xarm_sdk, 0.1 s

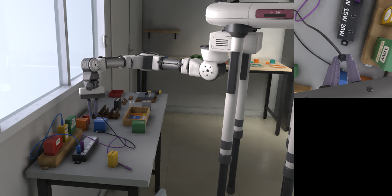R 696 339 950, -11 10 -99, 73 69 0, 15. Base. Camera -95 1400 1400, 42 -86 -27, -90 -44 1
arm.set_servo_cartesian([696.4, 338.8, 950.3, -179.7, -8.6, 133.5])
arm.set_gripper_position(114)
base.move(0.0, 0.0, 0.0)

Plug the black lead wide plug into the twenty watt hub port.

arm.set_servo_cartesian([692.9, 352.4, 955.6, -179.6, -16.1, 128.0])
arm.set_gripper_position(0)
base.move(0.0, -0.2, 0.0)
